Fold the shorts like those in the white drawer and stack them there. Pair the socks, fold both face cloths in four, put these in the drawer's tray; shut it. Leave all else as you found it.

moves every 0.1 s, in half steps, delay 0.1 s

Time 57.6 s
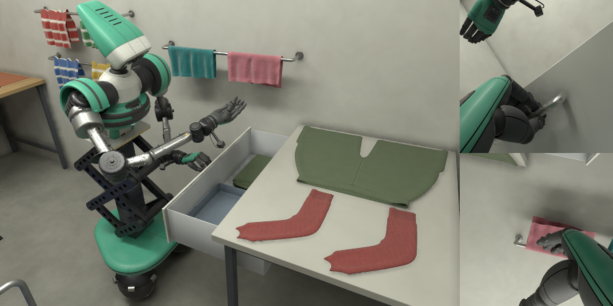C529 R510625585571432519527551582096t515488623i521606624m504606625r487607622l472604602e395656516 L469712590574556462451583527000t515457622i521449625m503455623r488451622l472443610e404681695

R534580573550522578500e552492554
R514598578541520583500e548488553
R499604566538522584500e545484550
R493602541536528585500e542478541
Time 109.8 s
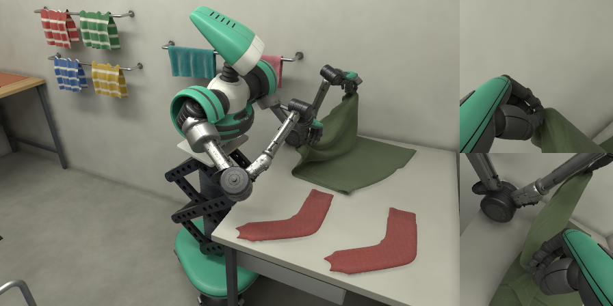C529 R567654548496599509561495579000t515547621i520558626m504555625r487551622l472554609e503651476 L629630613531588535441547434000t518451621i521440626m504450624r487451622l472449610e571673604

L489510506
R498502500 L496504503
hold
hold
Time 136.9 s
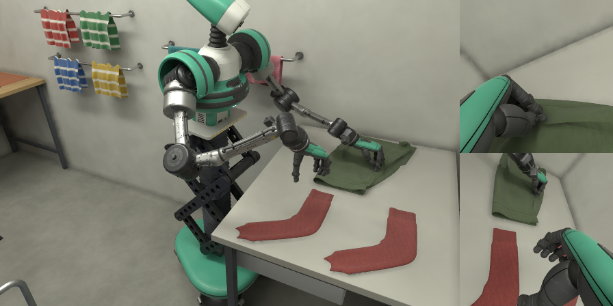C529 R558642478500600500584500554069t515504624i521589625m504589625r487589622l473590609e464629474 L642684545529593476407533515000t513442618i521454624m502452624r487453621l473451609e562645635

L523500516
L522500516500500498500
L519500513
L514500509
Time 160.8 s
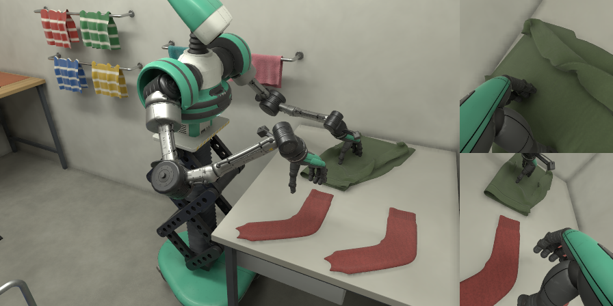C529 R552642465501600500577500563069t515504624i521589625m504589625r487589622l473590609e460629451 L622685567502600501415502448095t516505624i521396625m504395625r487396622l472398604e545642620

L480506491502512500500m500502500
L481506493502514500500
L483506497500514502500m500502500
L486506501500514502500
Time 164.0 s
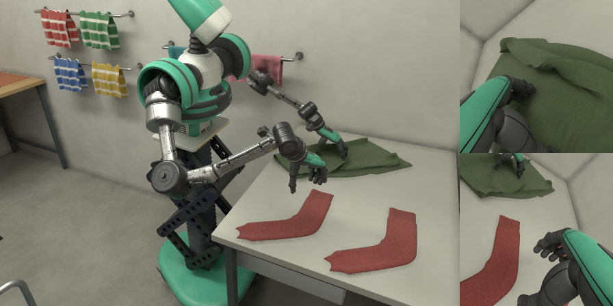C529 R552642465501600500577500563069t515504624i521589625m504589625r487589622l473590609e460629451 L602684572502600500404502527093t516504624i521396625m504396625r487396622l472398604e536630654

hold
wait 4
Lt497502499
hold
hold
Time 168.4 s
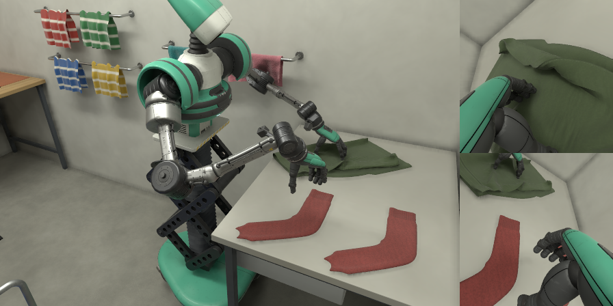C529 R552642465501600500577500563069t515504624i521589625m504589625r487589622l473590609e460629451 L602684573503600500405503530094t516504624i521396625m504396625r487396622l472398604e535629655

L505476503498492502500
L509470503498486500500t499502500m500501500
L508474501500480500500t501504500m499500500
L508484501500474500500t501504500m499499500
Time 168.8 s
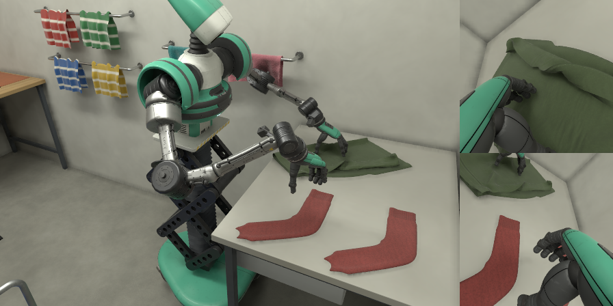C529 R552642465501600500577500563069t515504624i521589625m504589625r487589622l473590609e460629451 L603679573502600499402502520096t514507624i521396625m504397625r487396622l472398604e536630654

L510492500500470500500t501503500
L508496501500468500500
L508498501500468500500
L508498501500468500500
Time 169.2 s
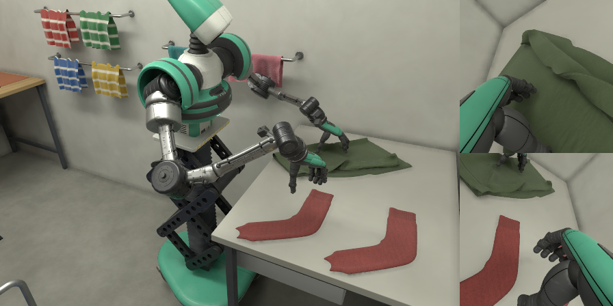C529 R552642465501600500577500563069t515504624i521589625m504589625r487589622l473590609e460629451 L605678574501600499400501500096t515510624i521396625m504396625r487396622l472398604e537633650

L506498501502468500500
L508498501502468500500
L508498501502468500500
L508498499500470500500
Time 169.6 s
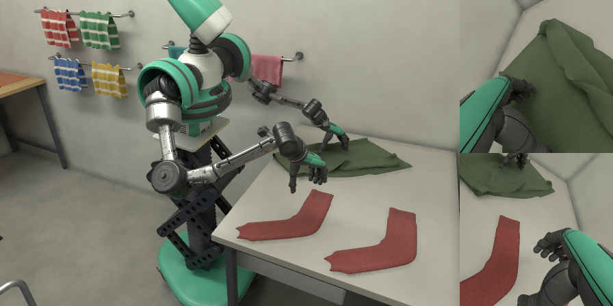C529 R552642465501600500577500563069t515504624i521589625m504589625r487589622l473590609e460629451 L606678574501600500403501476096t515510624i521396625m504396625r487396622l472398604e538638643

L506498501500470500500
L506498501500468500500e510508468
L508500501502468500500
L508500501502468500500
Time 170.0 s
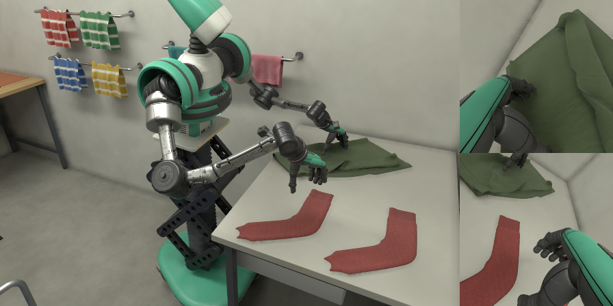C529 R552642465501600500577500563069t515504624i521589625m504589625r487589622l473590609e460629451 L608678574501600500411501454096t515510624i521396625m504396625r487396622l472398604e539641635

L506504501500468500500
L508510501500470500500
L508520501500470500500
L506520501502474500500
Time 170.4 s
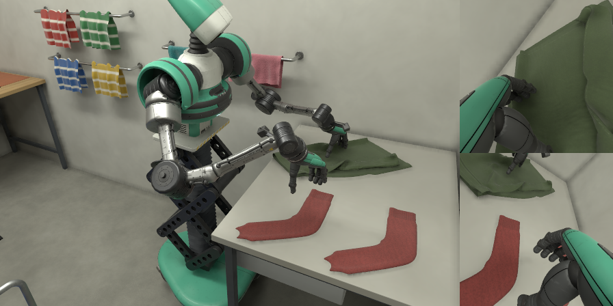C529 R552642465501600500577500563069t515504624i521589625m504589625r487589622l473590609e460629451 L610679574501600501424501435096t515510624i521396625m504396625r487396622l472398604e540643628

L504518501502482500500
L502510502500490500500
hold
hold
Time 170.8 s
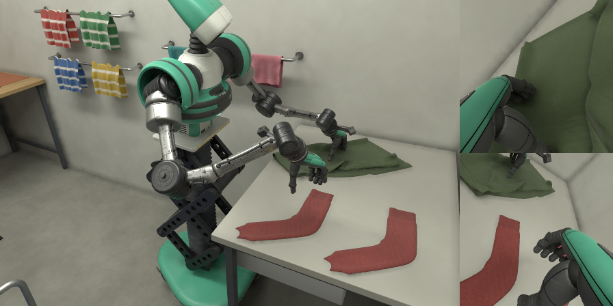C529 R552642465501600500577500563069t515504624i521589625m504589625r487589622l473590609e460629451 L610683575500600501432501426096t515510624i521396625m504396625r487396622l472398604e541644623

hold
L500500498
L500504500
L500506500
hold
L498504500
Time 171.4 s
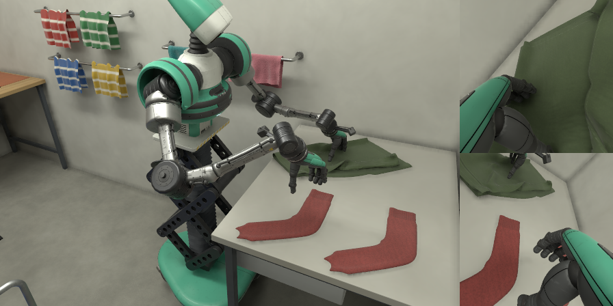C529 R552642465501600500577500563069t515504624i521589625m504589625r487589622l473590609e460629451 L610683574500600501432501426096t515510624i521396625m504396625r487396622l472398604e541645622

L498506500
L500506500
L500506500
L500506500
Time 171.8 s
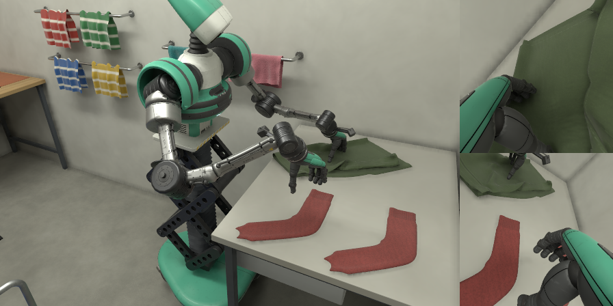C529 R552642465501600500577500563069t515504624i521589625m504589625r487589622l473590609e460629451 L610684574501600501432501426096t515510624i521396625m504396625r487396622l472398604e540645622

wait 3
L500506500
hold
Lt501501500
hold
hold
L498504500500502500500
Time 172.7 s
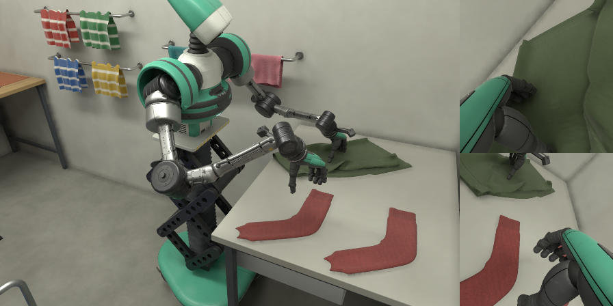C529 R552642465501600500577500563069t515504624i521589625m504589625r487589622l473590609e460629451 L610685574501600501432501426096t515511623i521396625m504395625r487396622l472398604e540645622

L498506500500506500500t501500500
L498506502500510500500
L496506503500514502500t500499500
L494506501500516502500t499499500m501501500
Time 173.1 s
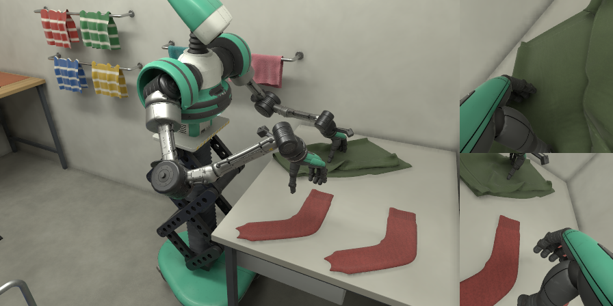C529 R552642465501600500577500563069t515504624i521589625m504589625r487589622l473590609e460629451 L610685575501600501429502430096t517511623i521396625m503395625r487396622l472398604e540645624

L494506501500516500500t497499500
L494506501498516500500
L492506503500518502500t496499500i499501500
L492506503500518502500
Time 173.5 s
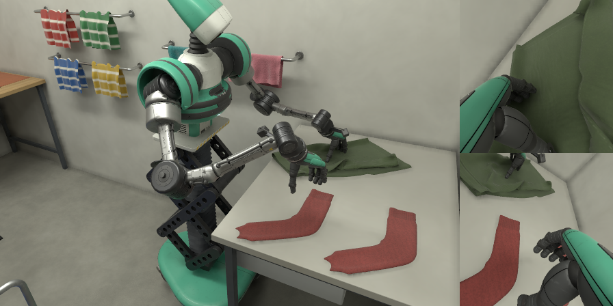C529 R552642465501600500577500563069t515504624i521589625m504589625r487589622l473590609e460629451 L609685575501600501421502438096t517511623i521395624m504395625r487396622l472398604e539644627

L494506501500518500500
L494506501500516500500t497499500
L492506501500516502500t497499500m501501501
L492506503500518502500i501500500
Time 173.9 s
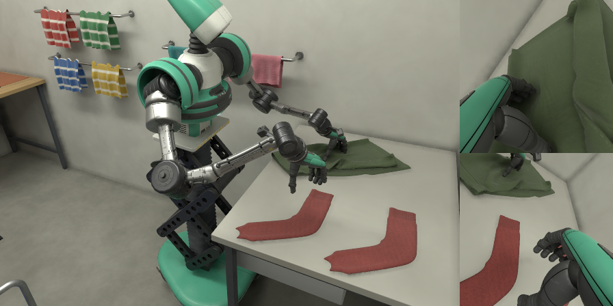C529 R552642465501600500577500563069t515504624i521589625m504589625r487589622l473590609e460629451 L608685575502600501415502447096t516510623i520396624m504395625r487396622l472398604e538644631

L492508503500518500500i501501500
L492506503498518500500t497500499i501503500m502501500
L492506501498518502500t497501498i500504501
L494508501500518502500t497503498i500505501
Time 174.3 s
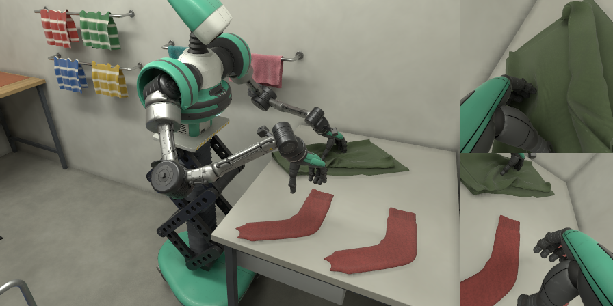C529 R552642465501600500577500563069t515504624i521589625m504589625r487589622l473590609e460629451 L607684576502600500409502458096t515510623i521398624m504395625r487396622l472398604e537642636

L492506501500518502500t497504498i500506502
L492506501500518502500t498503499i500507502m501502501
L492506501498518502500i500507502
L492506501498518502500i500508502
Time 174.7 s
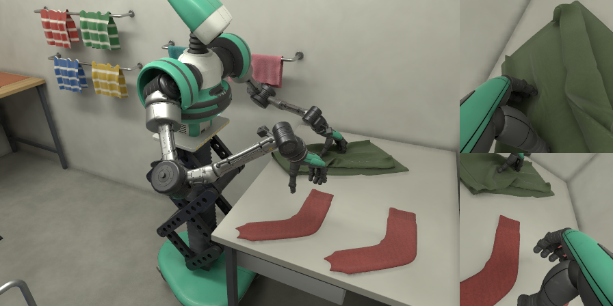C529 R552642465501600500577500563069t515504624i521589625m504589625r487589622l473590609e460629451 L606684576502600501404502471096t513514621i521402626m504396625r487396622l472398604e536640641

L490508502498516502500
L490508502500516502500t500501500i500507502
L490508502500518502500t500501500
L490508502499518504500i500506501
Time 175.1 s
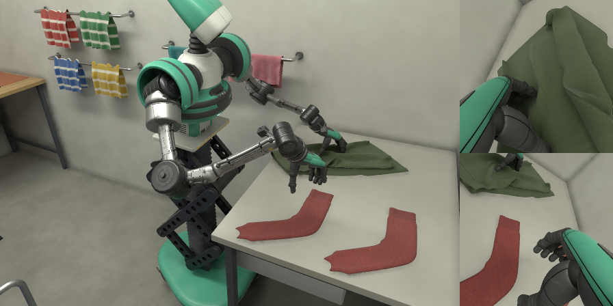C529 R552642465501600500577500563069t515504624i521589625m504589625r487589622l473590609e460629451 L605684576503600501402503480096t514514621i521404627m505396626r487396622l472398604e535639644

L490508502499518504500i500505500
L490508502501518504500t499500500i500503500
L488508502501518504500i500502500m500499500
L489506504498518502500
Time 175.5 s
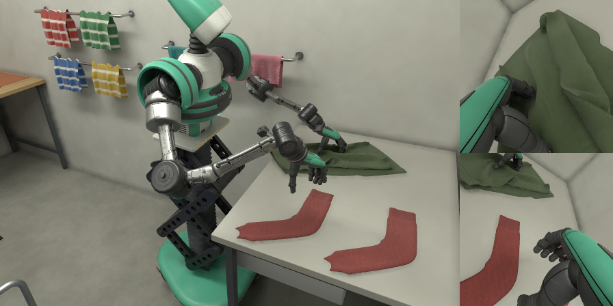C529 R552642465501600500577500563069t515504624i521589625m504589625r487589622l473590609e460629451 L604684577503600501400503494096t515514622i520404626m504397626r487396622l472398604e534636649

L491506504498516502500
L490508502501516504500
L492508501501514504500i501504501
L492508501m500499500
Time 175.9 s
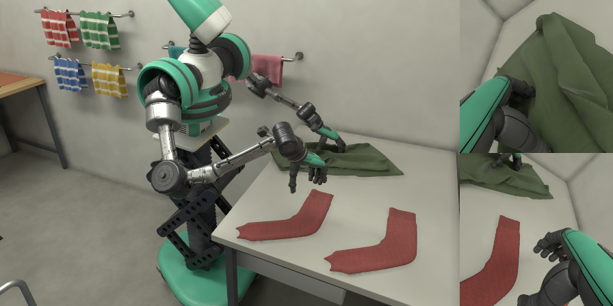C529 R552642465501600500577500563069t515504624i521589625m504589625r487589622l473590609e460629451 L603684577503600500400503503096t515514622i520403626m504396625r487396622l472398604e534633652

hold
Lt498500499
L496508501500502502500i500505501
hold
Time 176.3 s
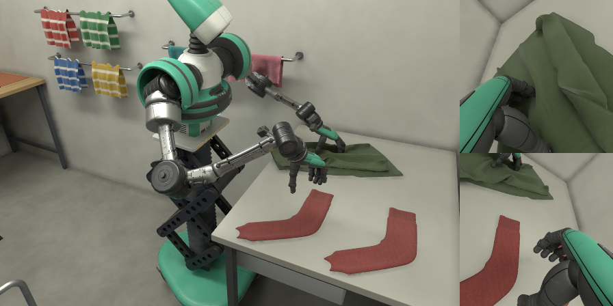C529 R552642465501600500577500563069t515504624i521589625m504589625r487589622l473590609e460629451 L602684577503600500400503505096t515514621i521403626m504396625r487396622l472398604e533633653

Lt498500500
Li501505501
Lt497501500
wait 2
L498506500501498504500
L498506500501494504500
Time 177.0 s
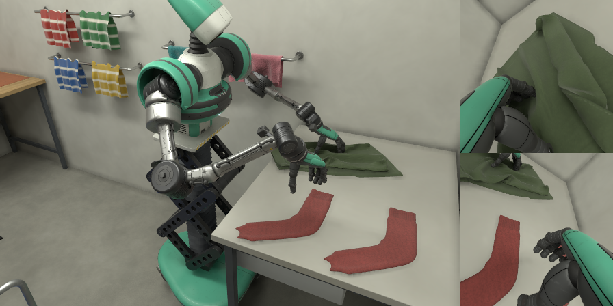C529 R552642465501600500577500563069t515504624i521589625m504589625r487589622l473590609e460629451 L602684577503600500400503505096t515514622i521404627m504396625r487396622l472398604e533633653

L498506500500490502500
L498506500500488502500i500504501
L498506500500486502500
L500506500501484504500t501499500
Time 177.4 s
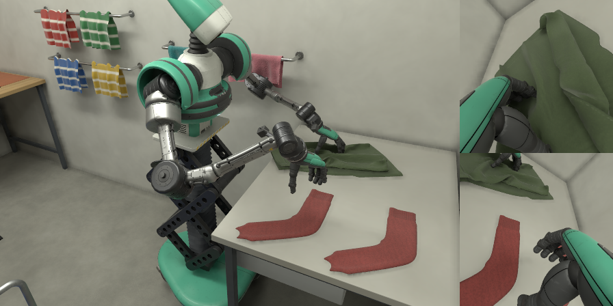C529 R552642465501600500577500563069t515504624i521589625m504589625r487589622l473590609e460629451 L602684577503600500400503497096t513514621i521405627m504396625r487396622l472398604e533635650

L500506500501484504500i500502500m500499499
L500506500500484502500t502498501i499501500
L500506502500484502500t502497502
L500506502501484504500i499500500
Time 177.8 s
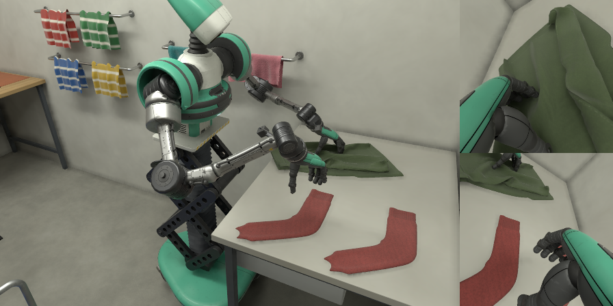C529 R552642465501600500577500563069t515504624i521589625m504589625r487589622l473590609e460629451 L602684577502600500401502487096t513513621i521405627m504396625r487396622l472398604e533637648

L500506502501482504500t501498502
L500506500500482502500t501498501i499500500m500500501
L502506500500484502500i499500500
L502506502500484502500i499500500m499500501
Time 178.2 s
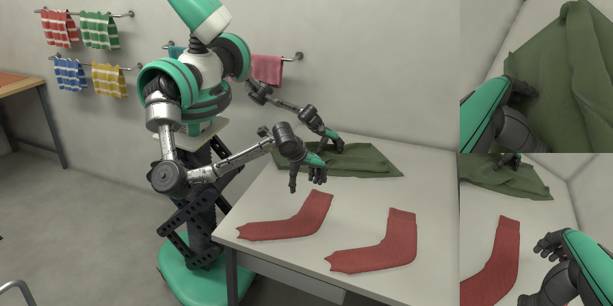C529 R552642465501600500577500563069t515504624i521589625m504589625r487589622l473590609e460629451 L603684577502600500403502475096t514511623i521404627m504395625r487396622l472398604e533640644

L500506502500484502500i500499499m499501500
L500506502502484502500t502499500
L502504500500482502500
L502504500500482502500
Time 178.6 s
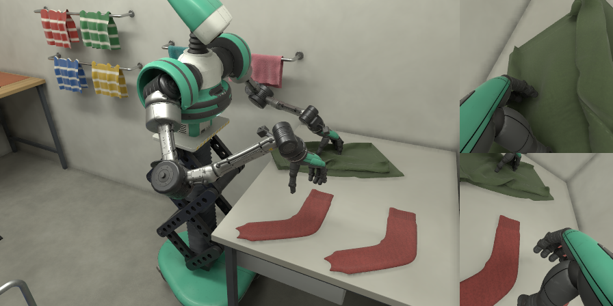C529 R552642465501600500577500563069t515504624i521589625m504589625r487589622l473590609e460629451 L603684577502600500406502465096t514511623i521404626m504395625r487396622l472398604e534642641

L500504500500486502500i500501501
L500506500500490502500i500502501m499502501
hold
hold
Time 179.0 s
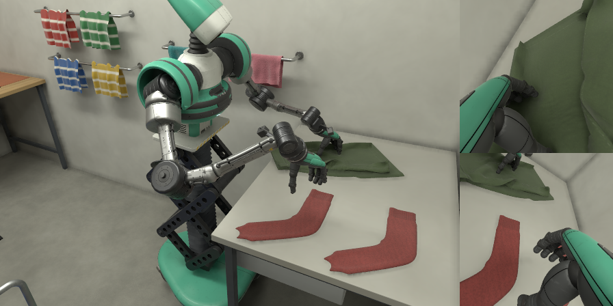C529 R552642465501600500577500563069t515504624i521589625m504589625r487589622l473590609e460629451 L603684576501600500410501456095t515510623i521404627m504395625r487396622l472398604e534643637

L498506502i499502500
Lm500502500
hold
hold
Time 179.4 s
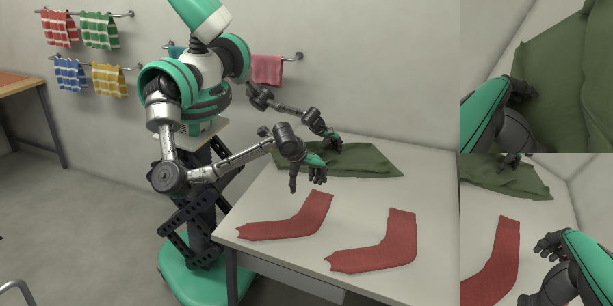C529 R552642465501600500577500563069t515504624i521589625m504589625r487589622l473590609e460629451 L603684576501600501411501455094t516510623i521405626m504396625r487396622l472398604e534643637

hold
Lt501498500
Lt501496501i500502501
Li499503501
hold
Lt501498500
Li500502500
hold
Li500501500
hold
hold
Lt500499500
hold
hold
hold
hold
Lm500501501
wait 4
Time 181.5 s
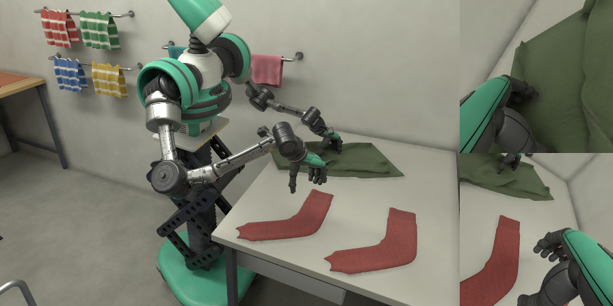C529 R552642465501600500577500563069t515504624i521589625m504589625r487589622l473590609e460629451 L603684576501600501411501455091t515506623i520405626m504395625r487396622l472398604e534643637

hold
Lt499499500m500502500
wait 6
Lt501500500i499501500
hold
Lm500501500
hold
hold
hold
Li500502500
hold
Li500502501
hold
L500500500500500500500i499503501
L502490500500500502500
L504478499t500497502i500504501m500506500r500504500l500501501
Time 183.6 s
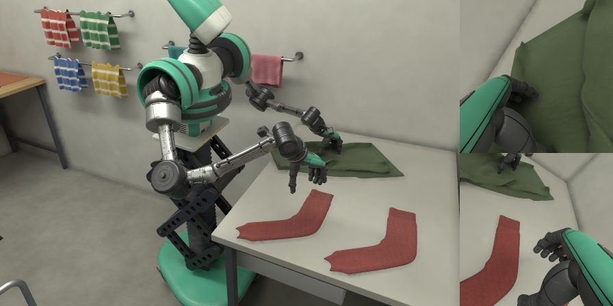C529 R552642465501600500577500563069t515504624i521589625m504589625r487589622l473590609e460629451 L603684576502600501411502455090t516506623i520406627m504396625r487396622l472398604e534643637

L509464496500504502500t500502501i500499500m500501500r500500499l500499499
L513456494500508500500t499500501i501493499m500502500r500502500l500501501
L519454491502512498500t500501500i501492498m500499500l499500500
L524460488501516494500i501494498m500501500l500498499
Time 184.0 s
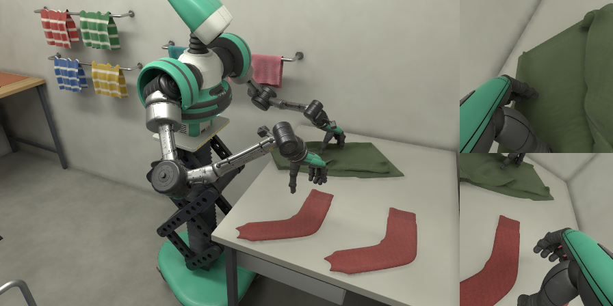C529 R552642465501600500577500563069t515504624i521589625m504589625r487589622l473590609e460629451 L606676575501600501409501459091t515507625i521404627m504399625r487398622l472399604e537642636

L532466484501518494500t500499500i500497499r500503500l500501501
L537470481501518494500t500487502i500504501m500504500r500505500l500504502
L543472478501518492500t500498500i500503500m500503500r500502500l500499500
L548474475501518492500t500496500i500502500m500501500r500504500l500502501
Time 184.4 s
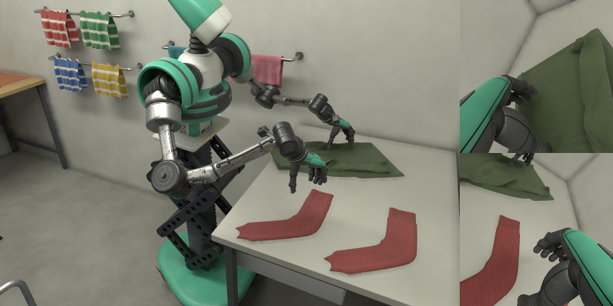C529 R552642465501600500577500563069t515504624i521589625m504589625r487589622l473590609e460629451 L613669572506600502404506471084t515500626i521402626m504401625r487402622l472401605e541640635

L554478472503518491500t500486501i500508501m500504500r500504500l500504502
L559480469503518491500t500501499i500500499m500503500r500502500l500499500e530484476
L565484466501518494500t500502499i500501499m500505500r500504500l500502501e532482472
L569488463501516494500t500505498i500499499m500505500r500504500l500504502e530484464
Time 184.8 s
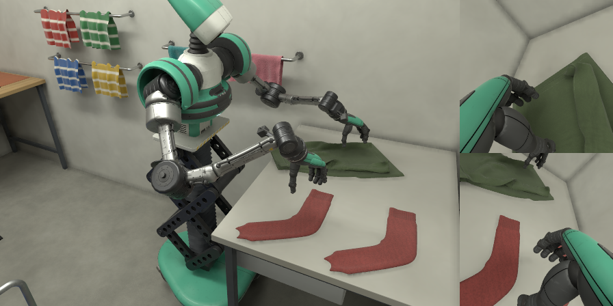C529 R552642465501600500577500563069t515504624i521589625m504589625r487589622l473590609e460629451 L625665566512599502402512484075t515496626i521407626m504405625r487405622l472401605e546637631

L563494466501514492500t500499499i500504500m500505500r500504500
L552498472499512494500t500497500i500504500l500504502
L534498484499508496500i500501500m500501500r500501500l500503501
Lt500488500i500504500m500504500
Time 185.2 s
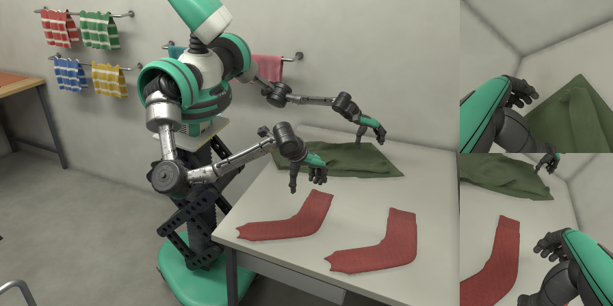C529 R553642465501600500577500563069t515504624i521589625m504589625r487589622l473590609e460629451 L638663559515599501401515494072t515497624i521409626m504410625r487409622l472407608e552634623

Lt499500500i500499500m499500500
L498500500t500502500i500501500
Rt500501500 L500500500t500504500i500501500m500499500r500501500l500501500
R501502514 L500502502
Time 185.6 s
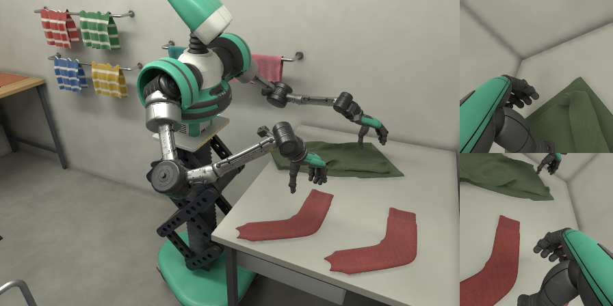C529 R552642465501600500577500563069t515505624i521589625m504589625r487589622l473590609e460629451 L639663559516599501401516495069t515495625i521410626m504411625r487410622l472409608e553634622

R502506532t500502500i500499500m500499500r501499500l500499500 L501506504500498500500t500501500i500500499m500501500l500501501
R505510552502498500500t500504500i500498500 L503510506498496502500t500499500i500501500m500501500r500502500
R506514570502498498500t500501500i500499500 L503512508499494504500t500490500i500505500m500503500r500503500l500502501
R506518578502498498500t500504500i500498500m500499500r500498500l499501499 L504512509498494502500t500499500i500503500
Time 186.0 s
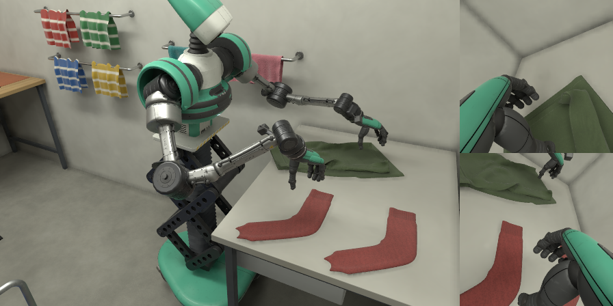C529 R553644475501600500577499564066t515507624i521587625m504588625r488588622l474586610e460631453 L639665560514599501401514492065t515492625i521413625m504412625r487412622l472410609e553634622

R506518578t500501500m500499500r500499500l499504499 L504514509500494502500t500493500i500506500m500503500r500503500l500503500
R508520580502498498500t500502500r500498500l499502499 L504514509500494502500t500502500i501500500r500501500l500500499
R508522578t500509500i500495500m500497500r500497500l499500499 L506512509499494504500i500501500l500500499
R508524578502498498500t500501500i500498500m500497500l499500500 L504514509499494504500t500502500i500499500m500501500r500501500l500501500
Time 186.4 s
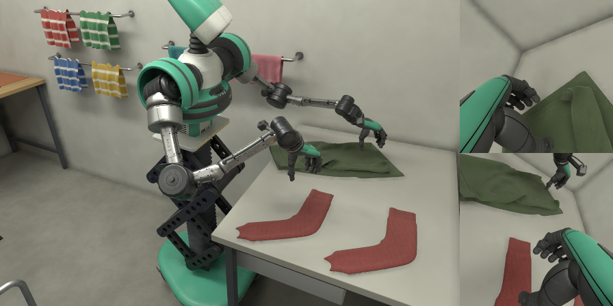C529 R555648490502600501576498565063t515509624i521586625m504587625r488587622l473587610e462635457 L640668562513599501402513488059t515489625i521416625m504415625r487414622l472412609e552634622

R508524578t500507500i500496500r500497500l500498500 L504514509i500501500m500501500l500503501
R508524576502498498500t500498500i500499500m500497500 L504514509500496502500i500502500r500503500
R508524576t500499500m500499500l500500499 L506514509500494502500t501488499i500507500m500503500r500504500l500503500
R508526576502498500500i500499500m500497500r500498500l500499500 L503514508498494502500t500499500i500502500m500503500r500503500
